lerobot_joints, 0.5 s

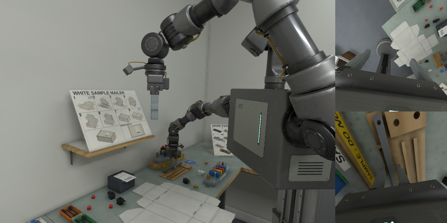R joints 56 80 -100 65 -48 12 33, 300 -735 35, 0 0 -100, -73 68 0, 31. L joints 155 -6 -135 96 -27 59 -160, 457 9 522, 0 0 -100, 0 -100 0, 110. Torso joints 839. Camera 467 640 605, -8 -99 -12, -100 8 3
{"right_j1.pos": 56.1, "right_j2.pos": 80.0, "right_j3.pos": -100.2, "right_j4.pos": 64.6, "right_j5.pos": -47.6, "right_j6.pos": 12.1, "right_j7.pos": 33.0, "right_grip.pos": 29, "left_j1.pos": 154.5, "left_j2.pos": -6.2, "left_j3.pos": -135.0, "left_j4.pos": 96.0, "left_j5.pos": -26.9, "left_j6.pos": 58.6, "left_j7.pos": -159.7, "left_grip.pos": 100, "t1.pos": 839.2}

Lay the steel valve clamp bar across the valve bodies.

{"right_j1.pos": 55.4, "right_j2.pos": 80.0, "right_j3.pos": -100.2, "right_j4.pos": 65.0, "right_j5.pos": -46.6, "right_j6.pos": 11.5, "right_j7.pos": 33.0, "right_grip.pos": 8, "left_j1.pos": 154.4, "left_j2.pos": -6.2, "left_j3.pos": -135.0, "left_j4.pos": 95.9, "left_j5.pos": -26.9, "left_j6.pos": 58.6, "left_j7.pos": -159.7, "left_grip.pos": 100, "t1.pos": 839.1}
